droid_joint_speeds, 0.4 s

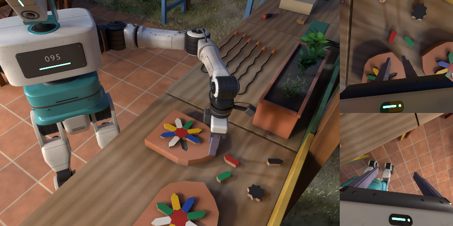R joints 158 49 -117 107 -42 105 -126, 320 -240 1155, 0 0 -100, 0 -100 0, 128. L joints 95 58 -89 75 -88 96 77, 521 423 910, -1 0 -100, 86 -50 0, 40. Torso joints 300. Base. Camera 984 56 1620, -66 29 -70, 39 92 1

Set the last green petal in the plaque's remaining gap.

[0.00, 0.00, 0.00, 0.00, 0.00, 0.00, 0.00, 0.00, -0.09, -0.58, -0.01, -1.13, -0.06, -0.09, 0.60, 0.69, 0.000, 0.000, 0.000, 0.000]
